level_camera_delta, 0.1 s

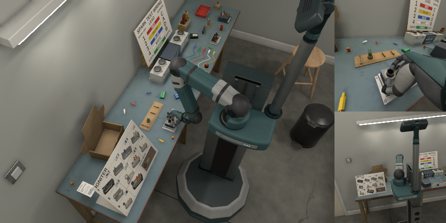R 6 1572 1009, -50 85 -16, -31 -1 95, 15, tips 16 26 106, 19 67 109, 7 45 63. Base. Camera 1614, 0 82 57, 100 0 0

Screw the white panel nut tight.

R498503501499501500485t501503499i500495498m500500500 B500500500
